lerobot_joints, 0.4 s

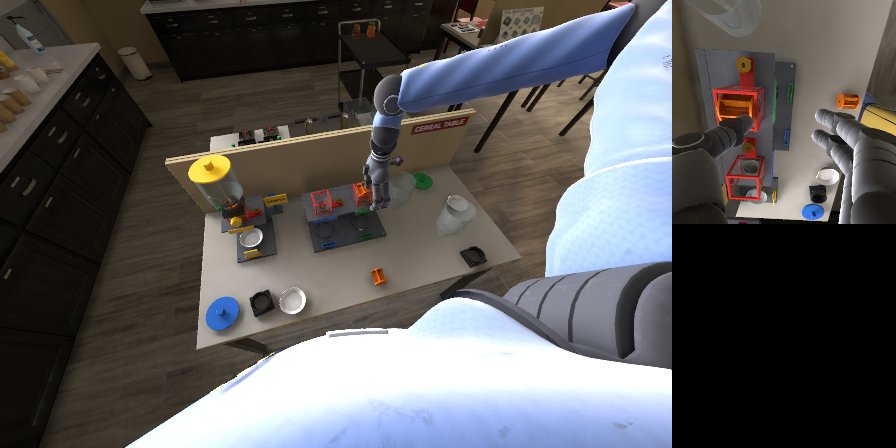R joints 104 51 -119 121 -70 -3 -22, 628 -299 292, 1 0 -100, -100 0 -1, 81, tips 0 -53 176, 15 51 178, -15 51 178. Torso joints 866. Base. Head -15 56. Camera 125 -26 929, 54 -14 -83, -26 -97 0
{"j1.pos": 103.7, "j2.pos": 51.1, "j3.pos": -119.4, "j4.pos": 121.3, "j5.pos": -69.5, "j6.pos": -3.1, "j7.pos": -22.3, "grip.pos": 53, "thumb_x.pos": 0.0, "thumb_y.pos": -52.7, "thumb_z.pos": 176.5, "index_x.pos": 15.2, "index_y.pos": 50.9, "index_z.pos": 178.0, "middle_x.pos": -15.2, "middle_y.pos": 50.8, "middle_z.pos": 177.9, "t1.pos": 865.9, "forward.pos": 0.0, "left.pos": 0.0, "turn_left.pos": 0.0, "pan.pos": -14.9, "tilt.pos": 56.0}

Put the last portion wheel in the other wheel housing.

{"j1.pos": 98.0, "j2.pos": 53.6, "j3.pos": -122.0, "j4.pos": 127.9, "j5.pos": -66.6, "j6.pos": -11.9, "j7.pos": -19.4, "grip.pos": 54, "thumb_x.pos": 0.0, "thumb_y.pos": -53.5, "thumb_z.pos": 176.4, "index_x.pos": 15.2, "index_y.pos": 51.4, "index_z.pos": 178.0, "middle_x.pos": -15.2, "middle_y.pos": 51.2, "middle_z.pos": 177.9, "t1.pos": 866.0, "forward.pos": 0.0, "left.pos": 0.1, "turn_left.pos": 0.0, "pan.pos": -14.9, "tilt.pos": 56.0}
